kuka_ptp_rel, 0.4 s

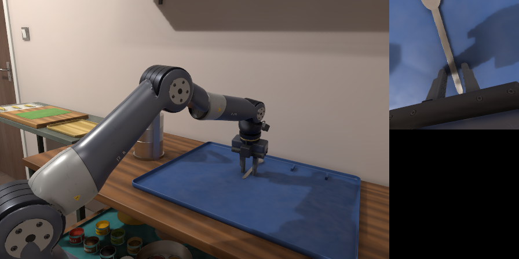R joints 17 59 40 4 69 -19, 704 -181 19, 20 0 -98, 2 -100 0, 30. Torso joints 376. Base. Camera -133 -445 401, 83 49 -28, 52 -85 5

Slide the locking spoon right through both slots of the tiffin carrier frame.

GRIP(0.3)
